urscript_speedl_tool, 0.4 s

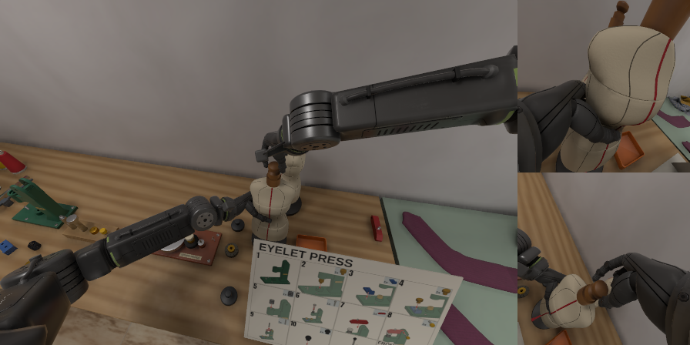R 36 344 349, 1 100 2, -33 -2 94, 9, tips -1 23 105, 27 51 105, 5 38 59, -9 35 52, -18 34 46. L 35 525 347, 86 47 -21, -24 0 -97, 58, tips 12 -7 105, 17 -81 107, 3 -74 106, -11 -76 103, -23 -76 91. Base. Camera 709, 0 73 69, 100 0 0

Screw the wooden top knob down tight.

speedl(in_tool([0.000, 0.000, 0.000, 0.00, 0.00, 0.00]), a=5) # right
rq_move(255) # right
set_thumb([0.017, 0.008, -0.001]) # right
set_index([-0.009, -0.013, -0.006]) # right
set_middle([0.000, 0.000, 0.000]) # right
set_ring([0.000, 0.000, 0.000]) # right
set_little([0.000, 0.000, 0.000]) # right
speedl(in_tool([0.000, 0.000, 0.000, 0.00, 0.00, 0.00]), a=5) # left
rq_move(120) # left
set_thumb([0.000, 0.000, 0.000]) # left
set_index([0.000, 0.000, 0.000]) # left
set_middle([0.000, 0.000, 0.000]) # left
set_ring([0.000, 0.000, 0.000]) # left
set_little([0.000, 0.000, 0.000]) # left
set_base([0.000, 0.000, 0.000])
